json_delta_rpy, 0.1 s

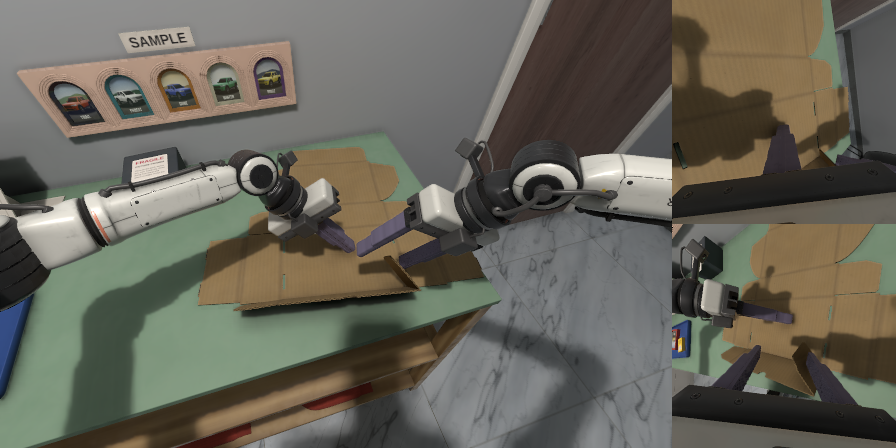R 435 -98 852, 17 54 -82, 6 -84 -54, 85. L 514 -41 776, 4 -59 -81, 5 -81 59, 0. Base. Head -2 50. Camera 145 -2 1284, 64 -2 -77, -4 -100 0

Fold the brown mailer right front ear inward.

{"right": {"position": {"x": 11.9, "y": -11.4, "z": -2.2}, "rotation": {"roll": -1.5, "pitch": 0.1, "yaw": 0.5}}}
